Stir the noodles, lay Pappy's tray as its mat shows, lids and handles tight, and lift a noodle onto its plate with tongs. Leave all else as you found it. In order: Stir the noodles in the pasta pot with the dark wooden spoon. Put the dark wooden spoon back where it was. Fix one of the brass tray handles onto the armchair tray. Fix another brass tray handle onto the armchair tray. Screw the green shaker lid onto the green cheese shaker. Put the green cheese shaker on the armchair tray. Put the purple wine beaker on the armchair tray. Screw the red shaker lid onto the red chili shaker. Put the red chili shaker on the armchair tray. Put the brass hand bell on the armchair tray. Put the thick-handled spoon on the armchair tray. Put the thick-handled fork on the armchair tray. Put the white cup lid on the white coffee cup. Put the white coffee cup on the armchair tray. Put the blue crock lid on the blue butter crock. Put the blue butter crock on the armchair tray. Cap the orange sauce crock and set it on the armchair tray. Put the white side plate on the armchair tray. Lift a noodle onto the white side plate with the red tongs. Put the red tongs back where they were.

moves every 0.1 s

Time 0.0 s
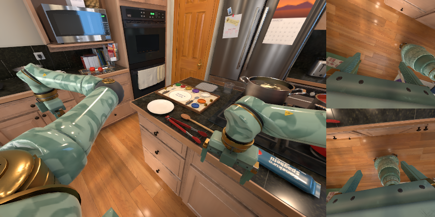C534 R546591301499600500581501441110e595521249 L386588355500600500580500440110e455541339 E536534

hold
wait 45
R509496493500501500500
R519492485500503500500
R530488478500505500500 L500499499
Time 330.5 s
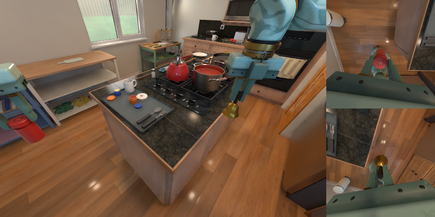C539 R556549325500600500598500483014e612501278 L413549300500600500583500556037e373500241 E490539

B491450553
B490448554
B490449554
B491450553
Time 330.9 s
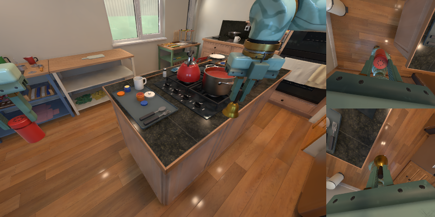C539 R556549325500600500598500483014e611501278 L413549300500600500583500556037e373500241 E490539

B491452551
B491456547
B492460542
B493464537
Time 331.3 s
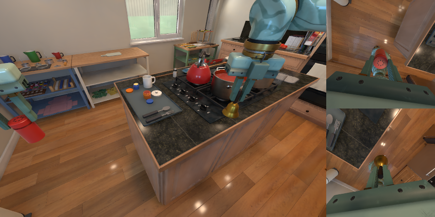C539 R556549325500600500598500483014e612501279 L413549300500600500583500556037e373500240 E490539

B494470531
B495477525
B497484517
B498491510
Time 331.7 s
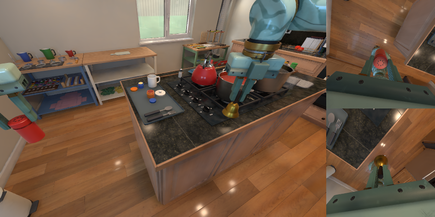C539 R556549325500600500598500483014e612501280 L413549300500600500583500556037e374500239 E490539

hold
B500499501
B500498500
B500496502
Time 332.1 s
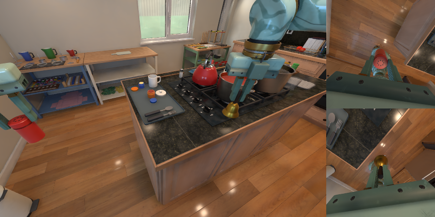C539 R556549325500600500598500483014e613501280 L413549300500600500583500556037e375500238 E490539

B501495502
B501493503
B501492503
B501491504
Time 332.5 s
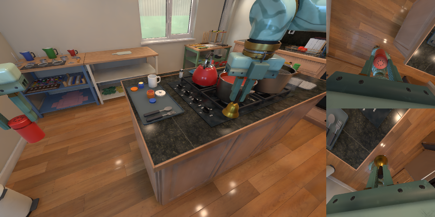C539 R556549325500600500598500483014e613501280 L413549300500600500583500556037e374500238 E490539

B501491504
B501490505
B501490505
B501489505
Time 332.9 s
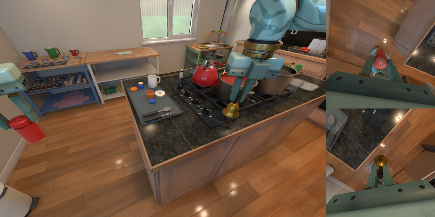C539 R556549325500600500598500483014e612501280 L413549300500600500583500556037e374500238 E490539

B501489505
B501489505
B501490505
B501491504
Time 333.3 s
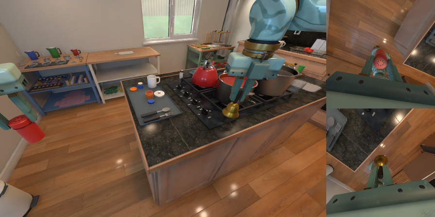C539 R556549325500600500598500483014e612501280 L413549300500600500583500556037e374500238 E490539

B501491504
B501492504
B501493504
B501494503
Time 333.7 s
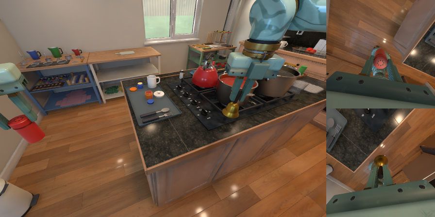C539 R556549325500600500598500483014e613501280 L413549300500600500583500556037e375500238 E490539

B500495502
B500496501
hold
hold
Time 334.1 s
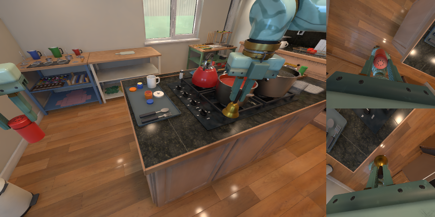C539 R556549325500600500598500483014e613501280 L413549300500600500583500556037e375500238 E490539

B500499501
B500497502
B500496502
B501494502
